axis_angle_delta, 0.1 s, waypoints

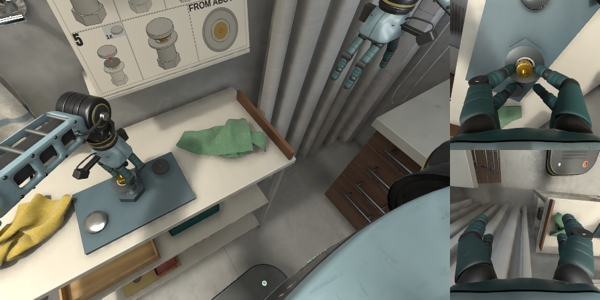R 348 -451 286, 0 0 -100, 0 100 0, 112, tips 19 -66 131, 19 66 131, -19 66 131, -19 -66 131. L 543 114 92, 0 0 -100, 90 44 0, 27, tips 18 22 131, 19 -22 131, -19 -22 131, -19 22 131. Base. Camera 144 81 630, 47 -33 -82, -58 -82 0

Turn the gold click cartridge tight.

right position: 0.0 0.0 0.0; rotation: -0.65 -0.75 -0.07 0.1
left position: 0.8 0.8 0.0; rotation: 0.00 0.00 1.00 37.5; gripper: 2.6; index: 0.0 -0.1 0.0; middle: 0.0 0.0 0.0; ring: 0.0 0.0 0.0
base: 0.0 -0.1 0.0
